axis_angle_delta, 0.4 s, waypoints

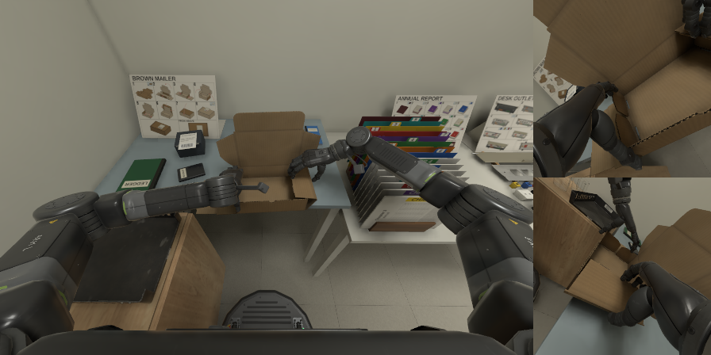R 510 -140 83, 3 24 -97, 2 97 24, 74, tips 15 4 124, 20 89 125, 6 97 125, -13 89 121, -27 88 109. L 462 100 62, 15 1 -99, -99 -5 -15, 96, tips 15 27 114, 21 -120 115, 4 -121 116, -13 -122 112, -28 -118 92. Base. Head 0 49. Camera 69 -1 587, 66 0 -75, 0 -100 0

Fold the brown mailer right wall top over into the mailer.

right position: 0.0 0.1 -0.1; rotation: 0.07 -0.43 0.90 0.6; gripper: 7.0; thumb: 0.0 0.1 0.0; index: 0.1 -0.1 0.1; middle: -0.3 -0.5 0.0; ring: 0.0 0.0 0.0; little: -0.1 0.2 -0.1
left position: 0.0 0.2 -0.9; rotation: -0.02 1.00 -0.03 2.1; gripper: 9.5; thumb: 0.0 0.0 0.0; index: 0.0 -0.1 0.0; middle: 0.1 0.6 0.3; ring: 0.0 0.0 0.0; little: 0.0 0.0 0.0
base: 0.0 0.0 0.0
